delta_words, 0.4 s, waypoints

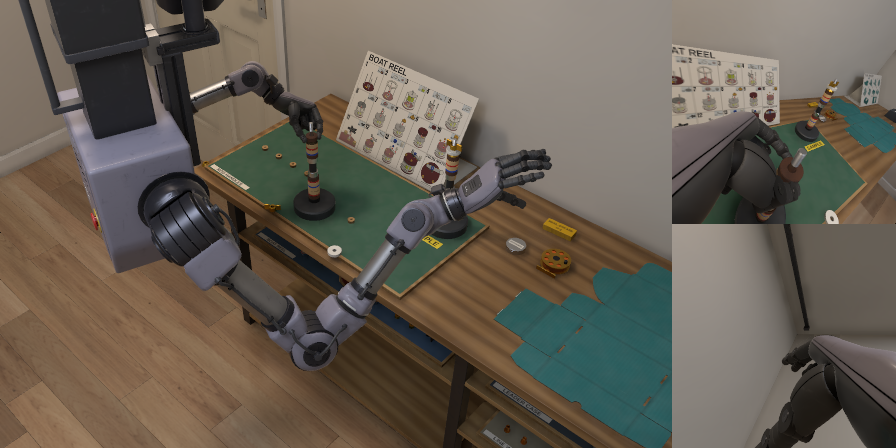R 361 874 1125, 98 18 8, 19 -98 -1, 96, tips 15 -12 123, 26 105 124, 5 106 125, -16 106 122, -40 102 103. L -83 1116 1638, 29 65 -70, -85 -16 -50, 14, tips 15 -26 124, 22 -64 126, 5 -45 63, -12 -43 56, -28 -41 51. Base. Camera 1369, -1 66 75, 100 1 0

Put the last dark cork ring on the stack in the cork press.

R right 0i500500500r500500500 L down 9 away 1 tipaway 0 close 14t503484496i499515495m500500501r500500500l500500500 B500500500
